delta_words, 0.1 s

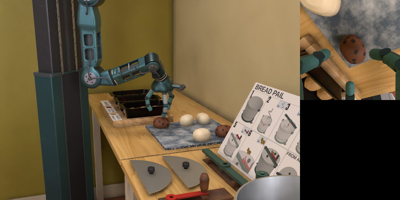R 43 435 1544, -6 99 13, -72 4 -69, 78, tips 0 -47 152, 41 24 153, -41 24 152. Base. Camera 529, 0 24 97, 100 1 0

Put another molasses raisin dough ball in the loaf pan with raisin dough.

R right 1 down 10 away 1 tipaway 0 open 1t500500500i500500500m500500500 B500500500
